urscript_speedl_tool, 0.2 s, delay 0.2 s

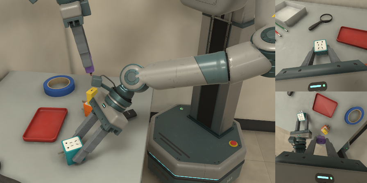R -145 373 712, 17 99 -3, -18 6 98, 39. L -170 565 542, -64 70 -32, -44 0 90, 50. Camera 588, 0 56 83, 100 0 0

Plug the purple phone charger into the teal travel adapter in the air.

speedl(in_tool([0.000, 0.000, 0.000, 0.00, 0.00, 0.00]), a=5) # right
rq_move(197) # right
speedl(in_tool([0.028, 0.063, -0.183, -0.07, -0.07, 0.13]), a=5) # left
rq_move(177) # left
